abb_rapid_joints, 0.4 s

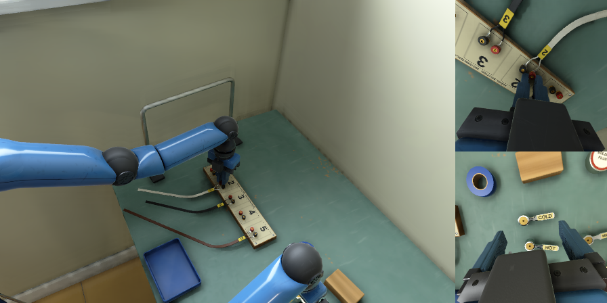R joints 8 23 102 0 -108 -2, 596 -288 94, 29 -4 -96, -10 -100 1, 94. L joints -6 52 42 0 -94 -157, 703 148 37, 0 0 -100, -30 95 0, 11. Torso joints 609. Camera 210 -399 888, 49 52 -70, 76 -64 5
T_ROB_R: MoveAbsJ [8.0,22.9,102.5,0.2,-108.2,-2.4], vmax, fine, tool0;
T_ROB_R: g_MoveTo 94.0;
T_ROB_L: MoveAbsJ [-6.1,51.7,41.8,0.2,-93.6,-156.6], vmax, fine, tool0;
T_ROB_L: g_MoveTo 10.9;
Set_torso [609.3];

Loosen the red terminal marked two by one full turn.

T_ROB_L: MoveAbsJ [-5.5,49.1,46.8,0.2,-95.7,-109.0], vmax, fine, tool0;
T_ROB_L: g_MoveTo 0.0;
